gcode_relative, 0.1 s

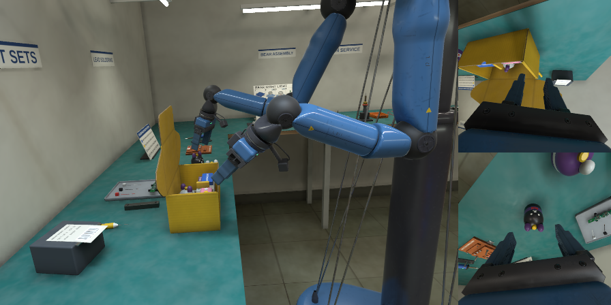R 591 -382 123, 31 -15 -94, 43 90 0, 81. L 499 174 180, 65 -27 -71, 43 90 4, 40. Base. Camera 489 912 449, -1 -96 -28, -100 3 -6

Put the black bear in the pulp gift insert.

T2 G91 G1 X-1.4 Y6.7 Z-0.6 A-1.0 B-0.7 C1.4 S39.6
